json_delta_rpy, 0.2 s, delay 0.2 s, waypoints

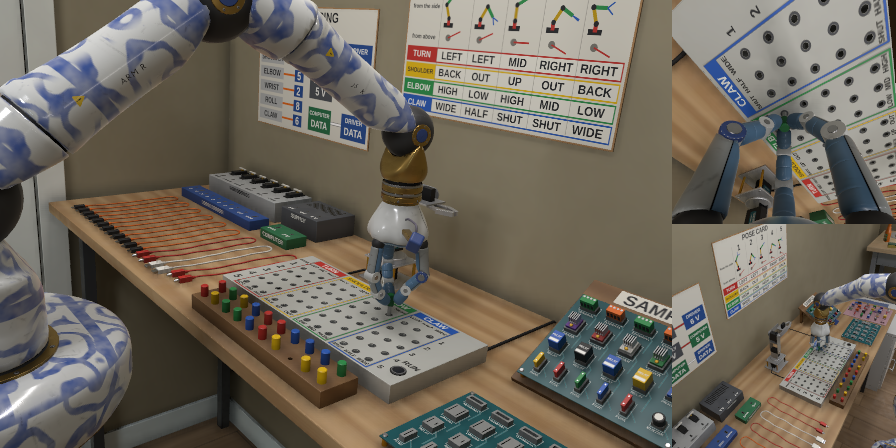R 609 -68 35, 0 0 -100, -51 86 0, 7, tips 0 -11 146, 11 6 146, -9 5 146. Base. Camera -33 -687 415, 62 73 -29, 78 -63 7

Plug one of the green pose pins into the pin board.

{"arm": {"position": {"x": 0.0, "y": 0.0, "z": -11.3}, "rotation": {"roll": -0.3, "pitch": 0.1, "yaw": -0.5}, "grip": 0.00, "thumb": {"thumb_x": 0.0, "thumb_y": 7.5, "thumb_z": -3.5}, "index": {"index_x": -12.1, "index_y": -6.0, "index_z": -7.0}, "middle": {"middle_x": 11.1, "middle_y": -5.1, "middle_z": -6.1}}, "base": {"forward": 0.1, "left": 0.0, "turn_left": 0.0}}
